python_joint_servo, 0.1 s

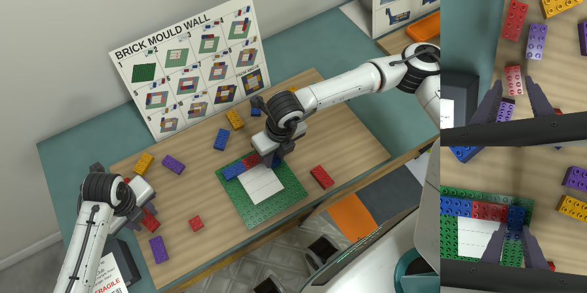R joints 85 26 -89 103 -93 90 -98, 418 -69 46, -2 0 -100, -9 -100 0, 30. L joints 90 56 -92 97 90 -88 54, 479 311 59, 0 0 -100, 25 -97 0, 45. Torso joints 325. Base. Camera 206 196 834, 39 -19 -90, -56 -83 -6
right.servo_j([1.490, 0.449, -1.555, 1.791, -1.624, 1.571, -1.714])
right.gripper.move(0.030)
left.servo_j([1.572, 0.986, -1.610, 1.686, 1.565, -1.533, 0.948])
left.gripper.move(0.045)
torso.move(0.325)
base.move(0.000, 0.000, 0.000)

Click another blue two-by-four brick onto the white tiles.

right.servo_j([1.490, 0.451, -1.550, 1.782, -1.611, 1.575, -1.725])
right.gripper.move(0.021)
left.servo_j([1.574, 0.986, -1.609, 1.687, 1.567, -1.535, 0.949])
